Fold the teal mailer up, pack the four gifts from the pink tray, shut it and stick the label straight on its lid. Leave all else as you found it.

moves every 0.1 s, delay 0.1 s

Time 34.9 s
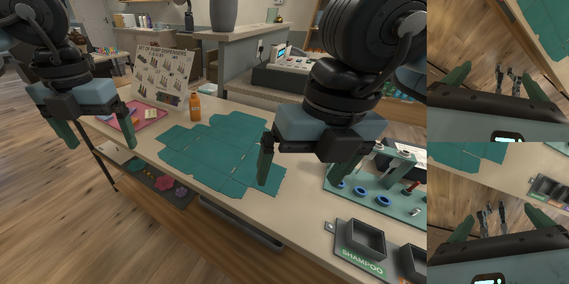C538 R534557298500600500600500501110e608513278 L443555318500600499600500499110e383515272

hold
B500501499
B501503497
B502507494
B504511490
B505514487
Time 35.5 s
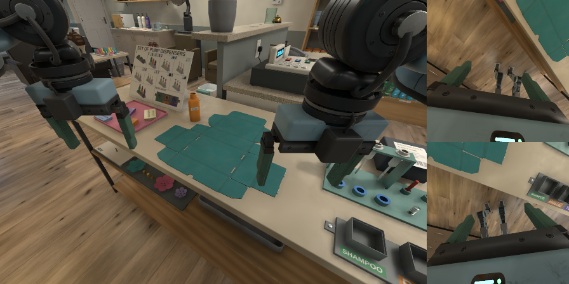C538 R534557298500600500600500501110e607513278 L443555318500600499600500499110e382515272

B506518484
B507521482
B508523479
B509526477
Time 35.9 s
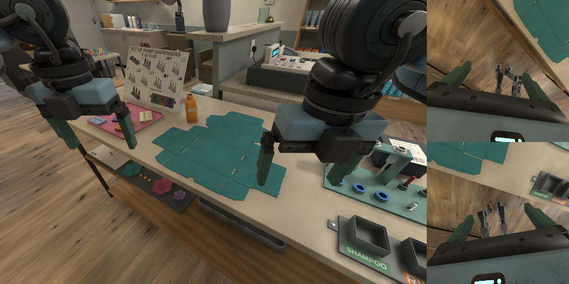C538 R534557298500600500600500501110e607513278 L443555318500600499600500499110e383515272

B510528474
B511531472
B511533471
B512534469
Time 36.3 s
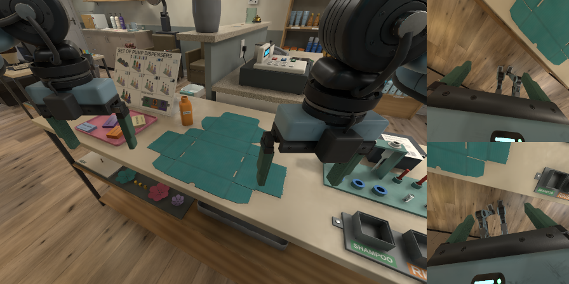C538 R534557298500600500600500501110e608513278 L443555318500600499600500499110e383515272

B513536467
B513537466
B513537466
B513538466
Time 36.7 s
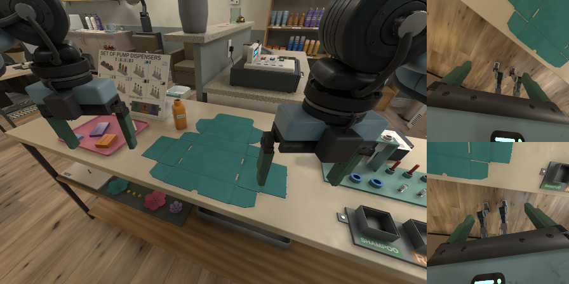C538 R534557298500600500600500501110e607513277 L443555318500600499600500499110e382515274

B514538466
B514538465
B513537465
B513536467
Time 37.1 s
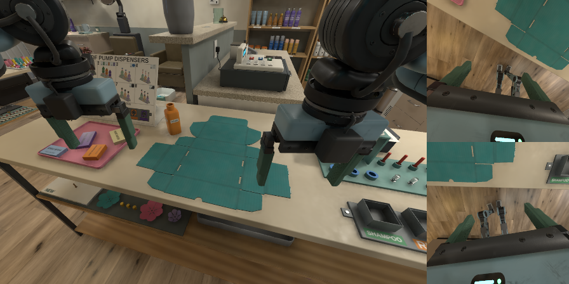C538 R534557298500600500600500501110e608513278 L443555318500600499600500499110e383515272

B513536468
B512535469
B511532470
B511530472
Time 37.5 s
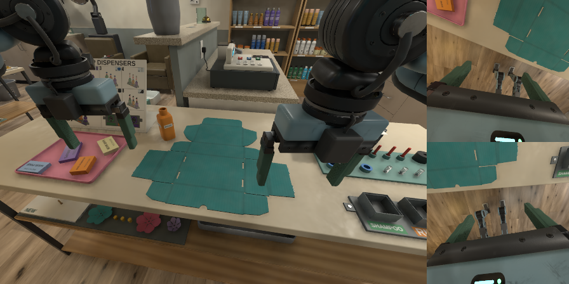C538 R534557298500600500600500501110e608513278 L444555318500600499600500499110e383515272

B510528475
B509526477
B507523479
B506520482
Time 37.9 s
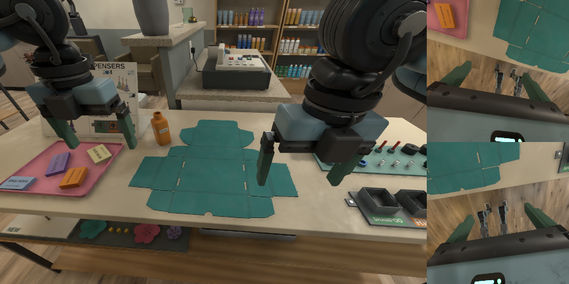C538 R534557298500600500600500501110e608513278 L444555318500600499600500499110e383515272

B506517485
B505513488
B503510491
B502507494
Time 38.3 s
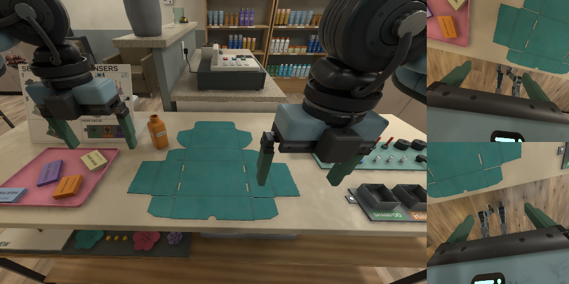C538 R534557298500600500600500501110e608513278 L444555318500600499600500499110e383515272

hold
hold
hold
hold
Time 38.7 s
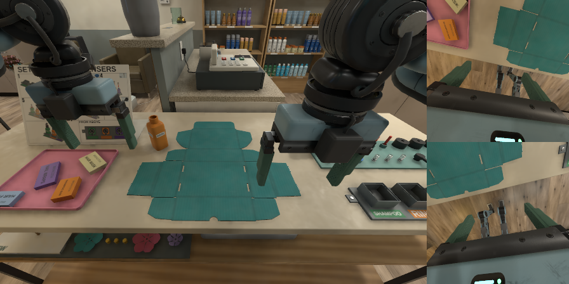C538 R534557298500600500600500501110e608513278 L444555318500600499600500499110e383515272

hold
hold
hold
L502501500500499499500
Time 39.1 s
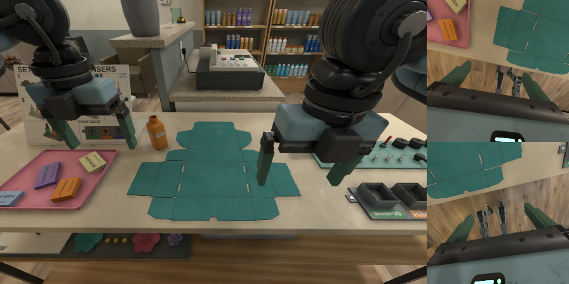C538 R534557298500600500600500501110e608513278 L443555318500600499600500499110e383515272

L505501499499498497500
L508502498499498495500
L512503498499497494500
L515503497498495492500e499502500
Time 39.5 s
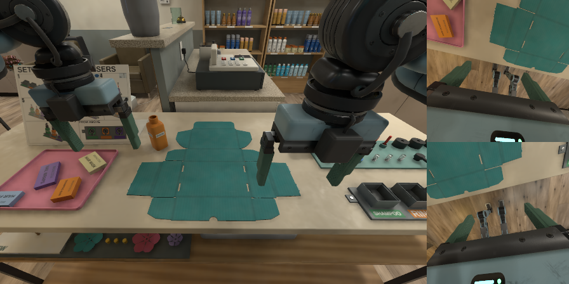C538 R534557298500600500600500501110e608513278 L446556318505600498600495502110e382516272

L518503496497494490500e499500499
L520502495496493488500e498502499
L523501494495492487500e498504500
L526500494494490486500e498506501
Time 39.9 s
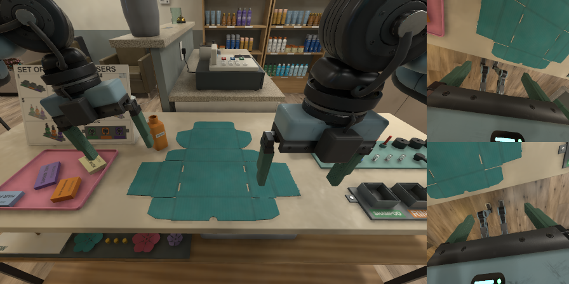C538 R534557298500600500600500501110e608513278 L454557316521598494597480513110e382516272

L529498493493488484500e497506500
L530496493491487482500e496506499
L531493493489486481500e496506499
L532490494487484481500e497507500
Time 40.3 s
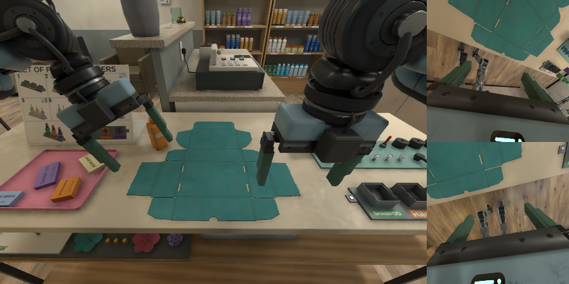C538 R534557298500600500600500501110e608513278 L467556313546588489585460534110e381519272

L532486495485483480500e497508500
L532482497483482479500e496507499
L530479500480480478500e497508500
L527476503478479478500e495508498
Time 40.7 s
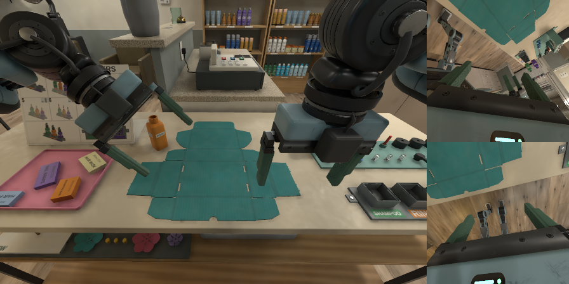C538 R534557298500600500600500501110e608513278 L481549311573567486558450565110e380522272

L524474507475478478500
L520472511473478478500
L515472517470477477500
L510473522467477477500e495510498
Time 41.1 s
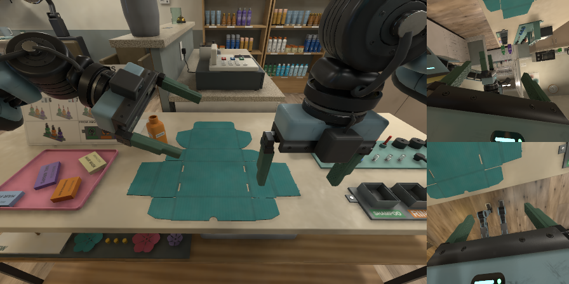C538 R534557298500600500600500501110e608513278 L491537315593536495516471594110e378526272

L505475526465477477500e496508498
L500478530462476477500e496508498
L494483535459476477500e496508498
L489490538456477476500e497509499
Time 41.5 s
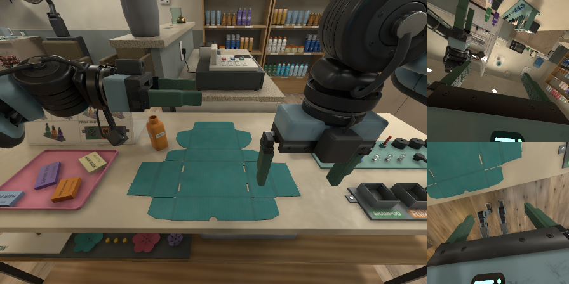C538 R534557298500600500600500501110e608514278 L493528328598506520480527594110e376530271

Re500501500 L486497538453478474500e498509500
L486504535451479474500
L487512531451482476500
L490516525452484476500
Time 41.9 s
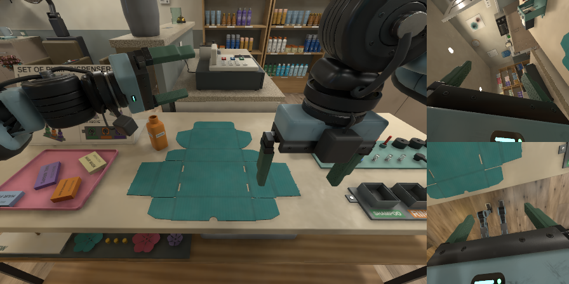C538 R534557298500600500600500501110e608513278 L487527343586497551478588541110e375533271

Re500500500 L494520519453486477500e505501505
L498522512454488478500
L502523507455489479500
L505525502456489480500
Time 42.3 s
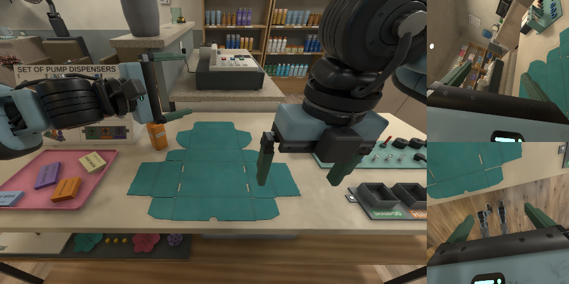C538 R534557298500600500600500501110e608513278 L485537351575512565510595470110e377533273

L506527497457489482500
L506529492457489483500
Re500500500 L506530488456487485500e507498506
Re500500500 L504532484455485488500e508497506
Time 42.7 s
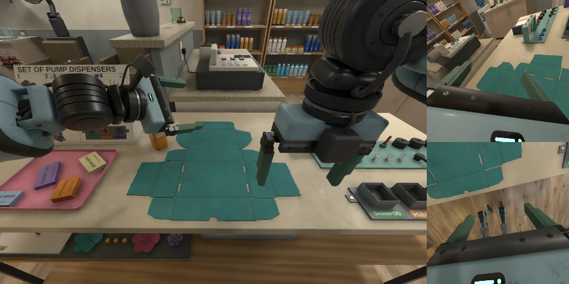C538 R534557298500600500600500501110e608513278 L487549348570536562541551424110e380534276

L500535480455483491500e506499506
L494537477456481495500
L488536475460481499500
L483532476466481503500e501502502
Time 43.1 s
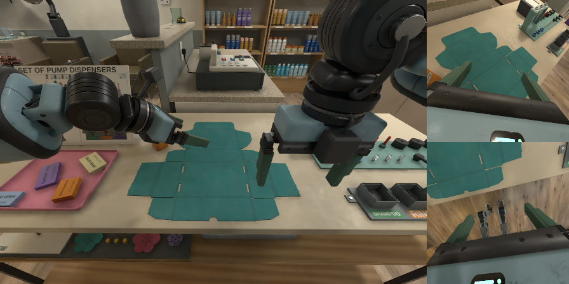C538 R534558298500600500600500501110e608513278 L486565339560566546566492425110e383534279

L479527478472482507500e502503502
L477523479476484509500e500504501
L475519481480485509500e501504501
L474517483483485510500e501503501
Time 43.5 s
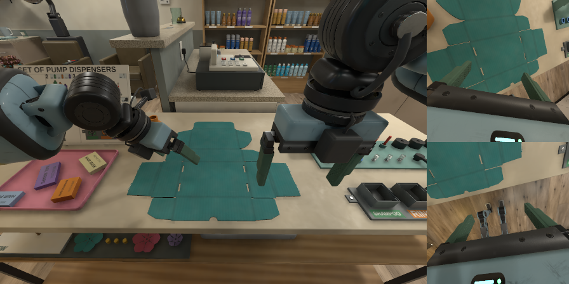C538 R534557298500600500600500501110e608513278 L476576329542586528584474453110e384535280

L475513485485486510500e500501500
L476510485487488510500e500502500
L477508486489489510500e500502500
L478508487491490510500e500502500
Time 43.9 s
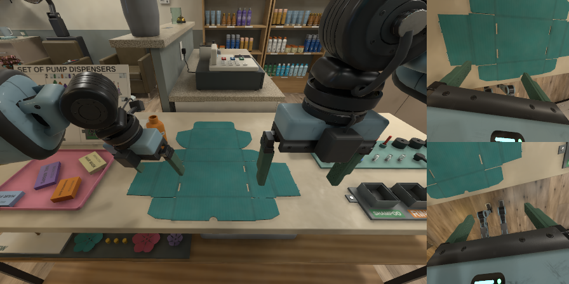C538 R534557298500600500600500501110e608514278 L465581322524596515595480476110e383536279

L480506489492490509500e501503501
L483504490493491508500e501502501
L485502491494493507500e500501500
L487501492495494506500e500501500
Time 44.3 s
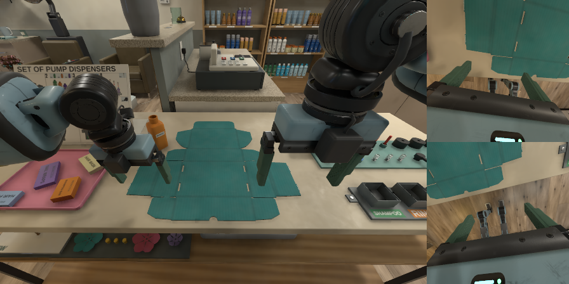C538 R534557298500600500600500501110e608513278 L457583317509599506599491492110e383537279

L489502493496495505500e500501500
L491501495497496504500e500501500
L493500496498497503500e500502500
L496501497498498502500
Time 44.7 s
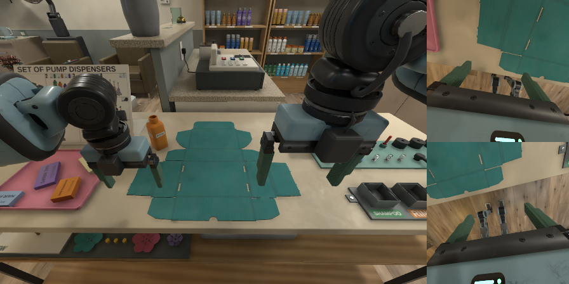C538 R534557298500600500600500501110e608513278 L452583315502600501600498499110e383538279

hold
L500500500500500501500
hold
hold
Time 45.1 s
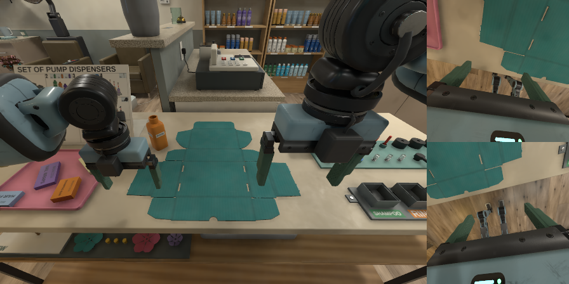C538 R534557298500600500600500501110e608513278 L452583314500600500600500500110e383538279

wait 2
R498500499499501501500
R496501497498502502500
R493502495497503504500
R489502493496504506500e501501500
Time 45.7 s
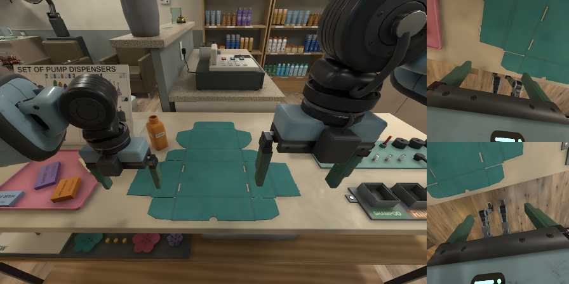C538 R533557297498600498600502499110e608514278 L452583314500600500600500500110e383538279

R487502492494506507500e502500499
R484501490492507509500e501502500
R481500489491509510500e502503500
R478499487489511512500e502503500
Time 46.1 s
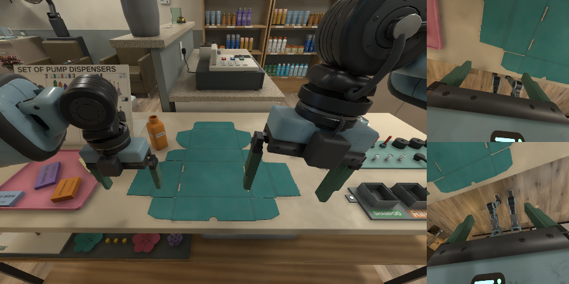C538 R526558293486598489598513489110e608514278 L452583314500600500600500500110e383538279

R476497486487512513500e502504500
R474495486485514513500e502505501
R472492486483516513500e502505501
R470487487481518514500e502506501
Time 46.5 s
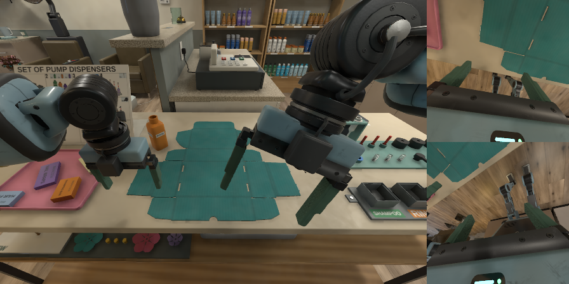C538 R515556287464590474590526465110e609516279 L452583314500600500600500500110e383538279

R469484489479520515500e503506500
R469480493476521515500e503506500
R469476497473523514500e503505500
R470473503471525514500e503506500
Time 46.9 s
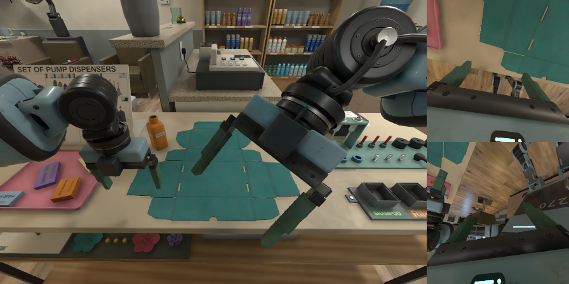C538 R502549282437568463568525431110e609518279 L452583314500600500600500500110e383538279

R472471509469526513500e504507500
R475470516466526513500e502507501
R479470525463527513500e504508500
R484473533462528512500e504509500
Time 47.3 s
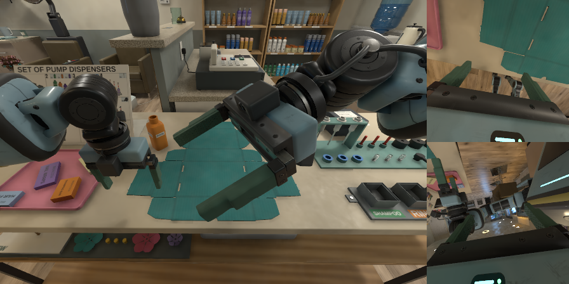C538 R490536287413536467533493406110e610520279 L452583314500600500600500500110e383538279

R488478540459529511500e505510500
R494483546458529511500e504509500
R500491552457529511500e504506499
R506499556456529510500e503508500
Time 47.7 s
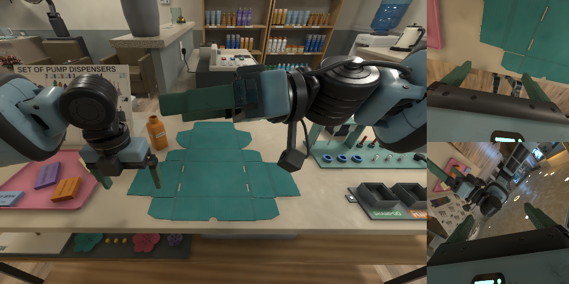C538 R485527306400508496498438422110e612524279 L452583314500600500600500500110e383538279

R513509557455530510500e504508499
R519518556455531510500e504507499
R525529553455531509500e502507500
R529535548456531510500e503509500
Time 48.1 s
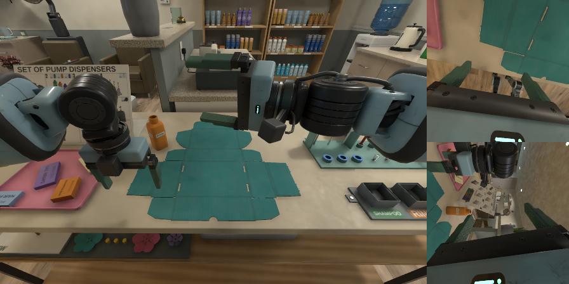C538 R491532330408506538488402485110e613526279 L452583314500600500600500500110e383538279

R533538541457531511500
R535540533457531511500
R535538523459531511500
R535537515460531512500
